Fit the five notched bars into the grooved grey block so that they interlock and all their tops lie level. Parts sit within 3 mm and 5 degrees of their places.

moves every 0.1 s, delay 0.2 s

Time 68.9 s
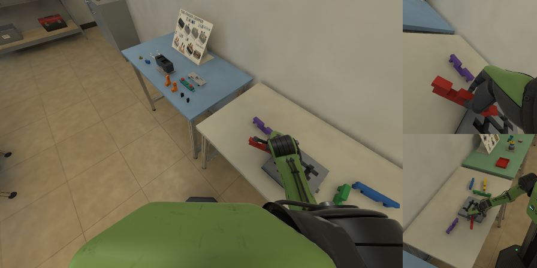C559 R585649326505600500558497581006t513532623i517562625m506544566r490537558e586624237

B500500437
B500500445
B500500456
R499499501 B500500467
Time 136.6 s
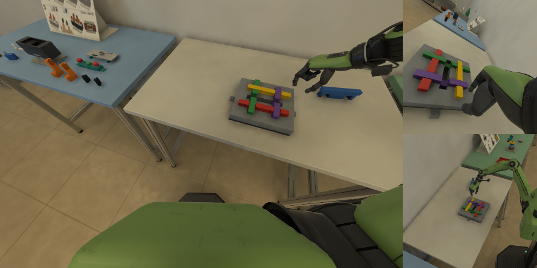C559 R599585357495600506429492570019t515523624i515571625m507543574r490540566e611507275

R537500512497518501500
R537499510497518501500
R536501509497518501500
R536502509497518501500
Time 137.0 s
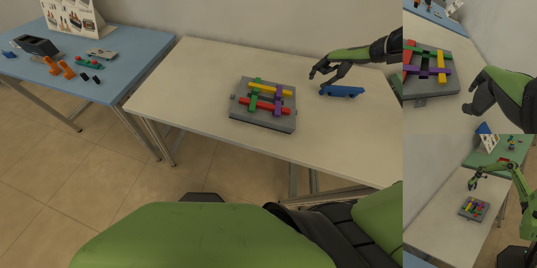C559 R615583362493600503450494587019t515523624i515571625m507543574r490540566e612511277

R536501508498517501500
R536501507498517501500
R536501505498518500500e499514510
R535502505498518500500
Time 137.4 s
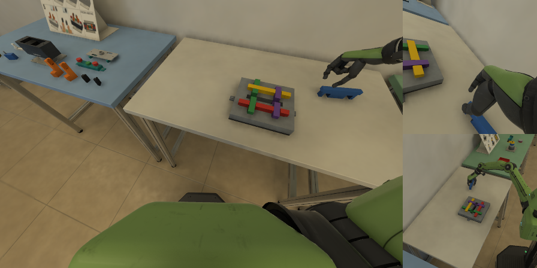C559 R632584365491600500478498597019t515523624i515571625m507543574r490540566e612517282

R531502504499517500500
R527504502499515500500
R523503502499512500500
R517503501499508499500
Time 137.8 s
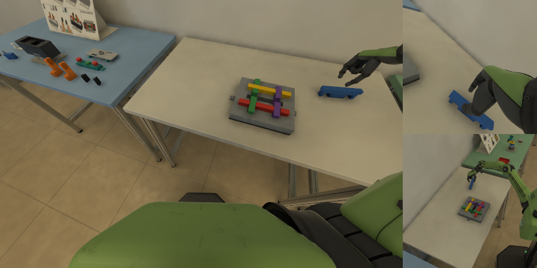C559 R645585367490600500500500600019t515523624i515571625m507543574r490540566e612520285

R509501501500504499500
hold
hold
R500500500500500500500
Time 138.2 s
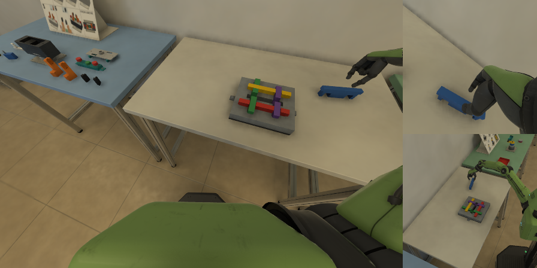C559 R652586367491600500514501599019t515523624i515571625m507543574r490540566e612523287

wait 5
R500500500
hold
hold
R500505500
R500511500500500499500
R500515500500500498500
R499517500500500498500
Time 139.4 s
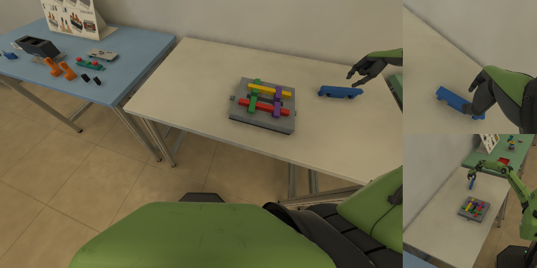C559 R653587367491600501514501599019t515523624i515571625m507543574r490540566e612524287

R499516500500500498500
R499514500500500498500
R500511500500500498500
R500508500
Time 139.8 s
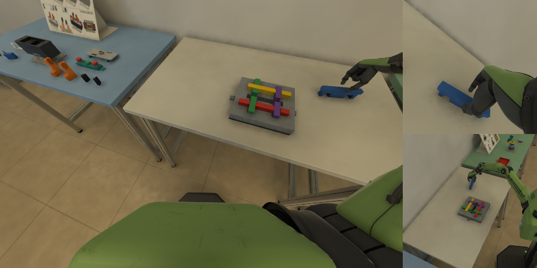C559 R652593367494600500514500599019t515523624i515571625m507543574r490540566e613525287

hold
hold
R500500500
hold
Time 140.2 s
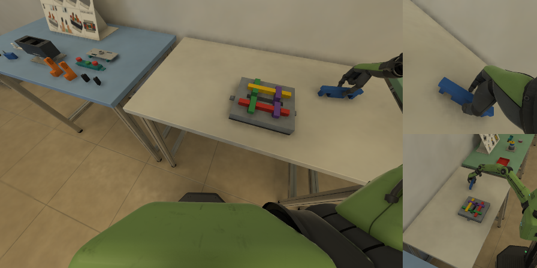C559 R652597367496600500514500599019t515523624i515571625m507543574r490540566e613525287

Rt500503500i500497500
Rt500511500i501489500
Ri501489500
Rt500510500i501489500
Rt501506498i501493498m500500499r500500499
Rt502518493i503481492m500500497r500500497
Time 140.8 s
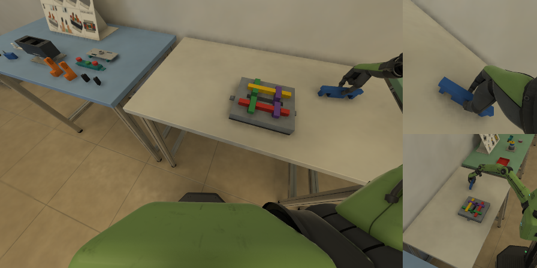C559 R652597367496600500514500599009t515530624i515564626m507543574r490540566e613525287

Rt503529487i505471486
Rm500500497r500500497
Rt504531487i505471487m500500497r500500497
Ri505471486m500500497r500500497
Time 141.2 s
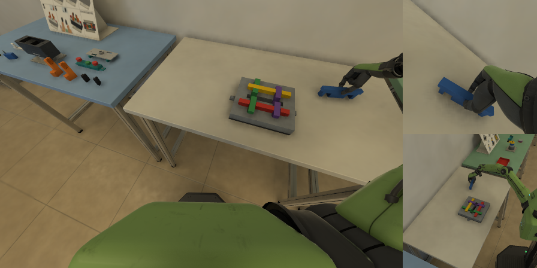C559 R652597367496600500514500599006t515531624i516562625m507543571r490540563e613525287

Rm500500497r500500497
Rm500500497r500498498
hold
Rr500498499
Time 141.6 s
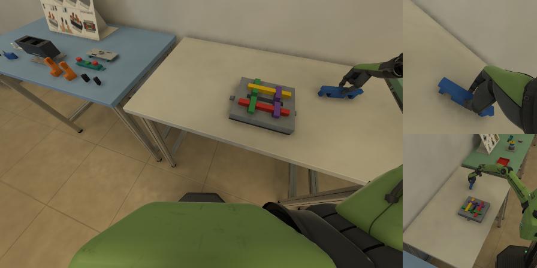C559 R652597367496600500514500599006t515532624i515562625m507543568r490540560e613525287

hold
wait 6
R500499500
R500496500
R500492500e500493500
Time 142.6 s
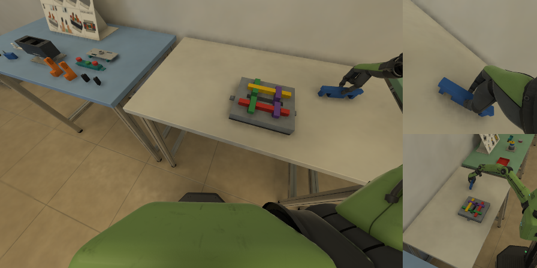C559 R652597367496600500514500599006t515532624i515562625m507543566r490538558e613525287

R499488500e500487500
R499484500e500483500
R499481500e500481500
R500477500e500479500
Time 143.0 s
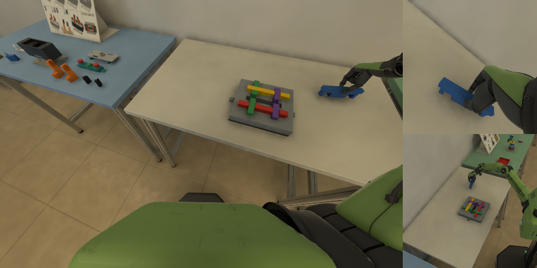C559 R652596367496600500514500599006t515532624i515562625m507543566r490538558e613526287

R500474500e500477500
R500472500e500477500
R499474500e500477500
R499476499e500478500
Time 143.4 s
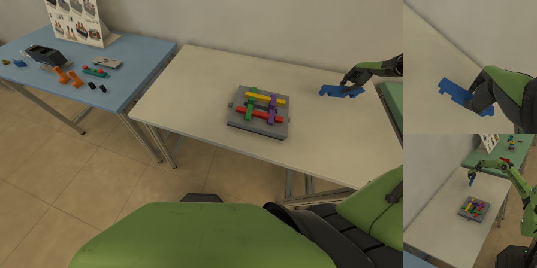C559 R652596367496600500514500599006t515532624i515562625m507543566r490538558e613526287

R499478499e500478500
R500476500e500478500
R500476500e500478500
R499476500e500478500
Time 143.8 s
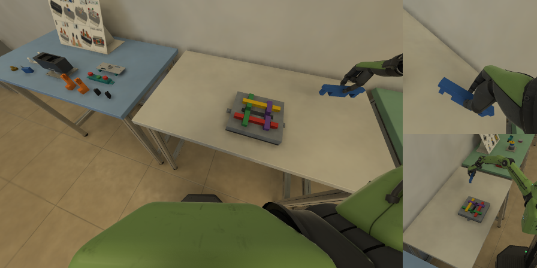C559 R652595367495600500514500599006t515532624i515562625m507543566r490538558e613526287

R499477499e500478500
R499477499e500478500
R500477499e500478500
R500475500e500477500
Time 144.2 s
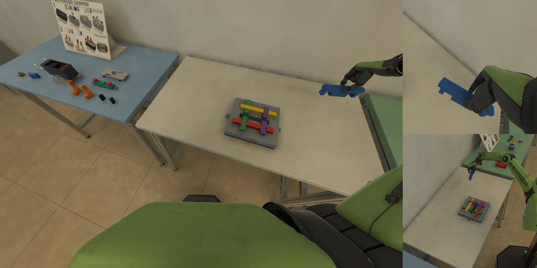C559 R652595367495600500514500599006t515532624i515562625m507543566r490538558e613526287

R499475500e500477500
R499476500e500477500
R499476500e500477500
R499476499e500478500
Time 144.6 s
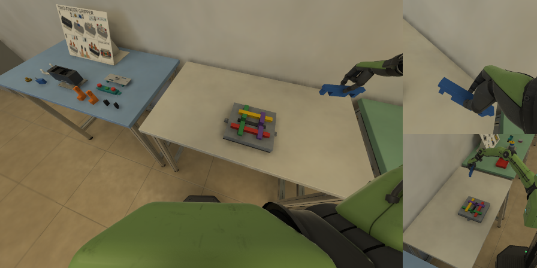C559 R652595367495600500514500599006t515532624i515562625m507543566r490538558e613526287

R499476499e500478500
R500477500e500478500
R500477500e500478500
R499477500e500478500
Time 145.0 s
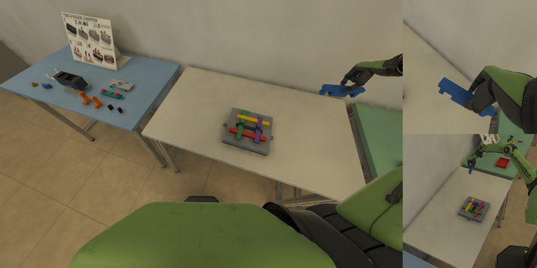C559 R652595367495600500514500599006t515532624i515562625m507543566r490538558e613526287

R499476499e500477500
R499476499e500478500
R500477500e500478500
R500477500e500478500
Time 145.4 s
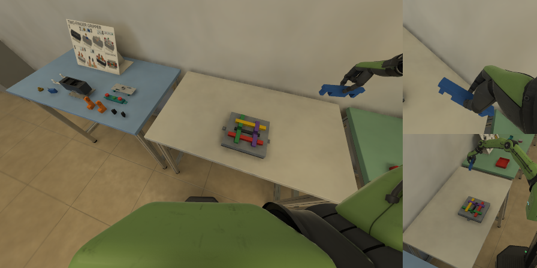C559 R652595367495600500514500599006t515532624i515562625m507543566r490538558e613526287

R499477500e500478500
R499477500e500478500
R499478499e500478500
R499481499e500479500
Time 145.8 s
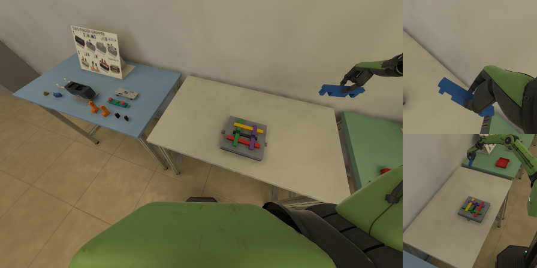C559 R652595367496600500514500599006t515532624i515562625m507543566r490538558e613526287

R500485500e500482500
R500489500e500488501
R500494500e500493500
hold
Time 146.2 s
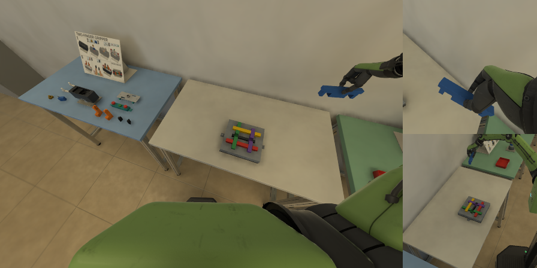C559 R652597367496600500514500599006t515532624i515562625m507543566r490538558e613526287

hold
R500500499
R498506495502500500500
R496515489505499500500
R492525481508499501500
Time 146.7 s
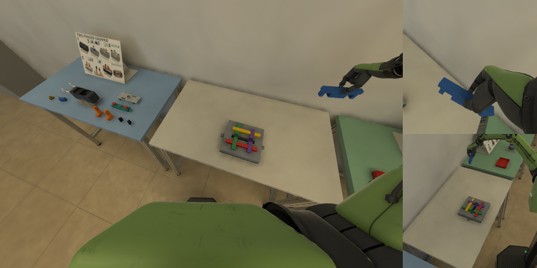C559 R652597367496600500514500599006t515532624i515562625m507543566r490538558e613525287

R486533476511499501500
R480538473513500500500
R475539472514501499500
R471538473513503499500
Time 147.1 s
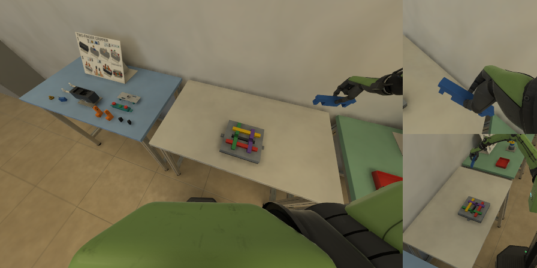C559 R649607360495599511513489599006t515532624i515562625m507543566r490538558e620527275

R468537475512504499500
R465536477511505498500
R462535481510506498500
R460533484508507498500
